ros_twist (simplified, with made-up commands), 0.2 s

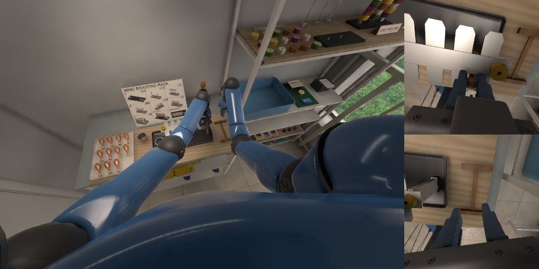R 603 -298 213, 0 0 -100, 27 -96 0, 36. L 577 -139 182, -1 0 -100, 0 -100 0, 21. Base. Head -14 60. Camera 97 -17 904, 48 -12 -87, -24 -97 0

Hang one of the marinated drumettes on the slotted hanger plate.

right_twist: {linear: {x: 0.000, y: 0.000, z: 0.000}, angular: {x: 0.00, y: 0.00, z: 0.00}}
right_gripper: {position: 0.036}
left_twist: {linear: {x: 0.004, y: 0.000, z: 0.001}, angular: {x: 0.00, y: -0.02, z: 0.00}}
left_gripper: {position: 0.025}
cmd_vel: {linear: {x: 0.000, y: 0.000}, angular: {z: 0.00}}
head: {pan: 0.00, tilt: 0.00}
